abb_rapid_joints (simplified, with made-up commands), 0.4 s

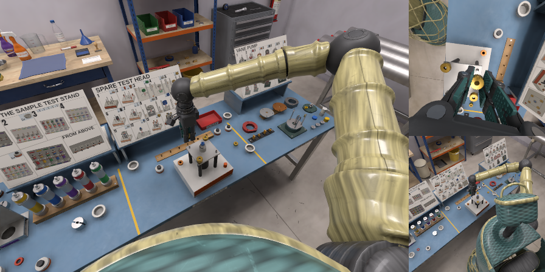R joints 102 39 65 112 -87 -71 -27, 677 -110 274, 0 0 -100, 99 13 0, 21. Torso joints 838. Head -16 48. Camera 126 -23 885, 64 -19 -74, -28 -96 0
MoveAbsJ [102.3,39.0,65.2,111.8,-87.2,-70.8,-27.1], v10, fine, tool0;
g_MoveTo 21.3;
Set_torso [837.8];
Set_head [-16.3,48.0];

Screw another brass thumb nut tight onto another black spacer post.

MoveAbsJ [101.8,38.8,64.5,111.5,-88.0,-69.9,-26.9], v30, fine, tool0;
g_MoveTo 13.2;
